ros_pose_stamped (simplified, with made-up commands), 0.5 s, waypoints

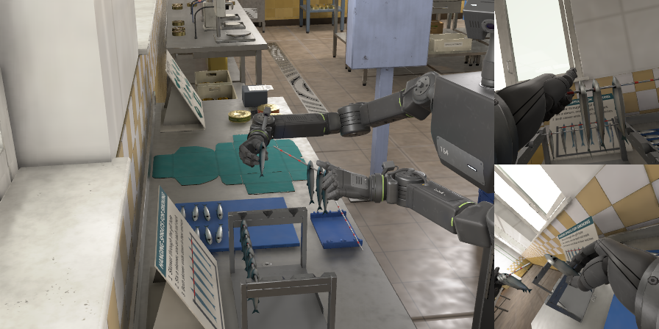R 550 -286 246, -17 98 -14, 98 16 -7, 13, tips 12 26 104, 20 51 106, 5 51 105, -8 35 47, -18 35 43. L 509 27 286, 60 -60 -53, -73 -13 -67, 0, tips 45 -84 65, 19 -39 47, 4 -37 45, -10 -35 39, -24 -37 42. Base. Camera 1015 1214 890, -25 -89 -39, -96 28 -2
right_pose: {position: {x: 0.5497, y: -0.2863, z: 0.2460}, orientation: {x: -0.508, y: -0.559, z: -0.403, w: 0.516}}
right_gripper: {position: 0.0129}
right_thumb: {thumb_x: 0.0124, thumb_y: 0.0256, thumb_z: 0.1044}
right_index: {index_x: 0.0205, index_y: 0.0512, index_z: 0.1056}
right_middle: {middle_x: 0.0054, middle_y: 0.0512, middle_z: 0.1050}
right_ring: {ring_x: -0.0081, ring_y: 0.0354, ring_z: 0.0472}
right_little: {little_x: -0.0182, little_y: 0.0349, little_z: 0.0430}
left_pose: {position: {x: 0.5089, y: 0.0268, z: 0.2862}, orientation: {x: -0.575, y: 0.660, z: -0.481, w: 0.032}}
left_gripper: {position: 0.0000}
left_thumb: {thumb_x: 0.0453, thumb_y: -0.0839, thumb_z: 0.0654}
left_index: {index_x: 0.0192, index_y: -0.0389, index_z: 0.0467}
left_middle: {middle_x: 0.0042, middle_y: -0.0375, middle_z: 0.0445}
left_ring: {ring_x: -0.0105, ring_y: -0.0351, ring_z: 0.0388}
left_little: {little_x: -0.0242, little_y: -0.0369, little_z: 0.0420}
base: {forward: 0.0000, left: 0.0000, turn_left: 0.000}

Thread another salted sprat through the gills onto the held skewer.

right_pose: {position: {x: 0.5389, y: -0.2407, z: 0.2668}, orientation: {x: -0.447, y: -0.536, z: -0.458, w: 0.552}}
right_gripper: {position: 0.0000}
right_thumb: {thumb_x: 0.0136, thumb_y: 0.0372, thumb_z: 0.1013}
right_index: {index_x: 0.0192, index_y: 0.0444, index_z: 0.1035}
right_middle: {middle_x: 0.0048, middle_y: 0.0457, middle_z: 0.1029}
right_ring: {ring_x: -0.0082, ring_y: 0.0347, ring_z: 0.0477}
right_little: {little_x: -0.0180, little_y: 0.0350, little_z: 0.0430}
left_pose: {position: {x: 0.5088, y: 0.0271, z: 0.2862}, orientation: {x: -0.575, y: 0.660, z: -0.482, w: 0.032}}
left_thumb: {thumb_x: 0.0456, thumb_y: -0.0837, thumb_z: 0.0656}
left_index: {index_x: 0.0194, index_y: -0.0406, index_z: 0.0458}
left_middle: {middle_x: 0.0042, middle_y: -0.0384, middle_z: 0.0441}
left_ring: {ring_x: -0.0105, ring_y: -0.0363, ring_z: 0.0381}
left_little: {little_x: -0.0243, little_y: -0.0371, little_z: 0.0419}
base: {forward: 0.0000, left: -0.0001, turn_left: 0.000}
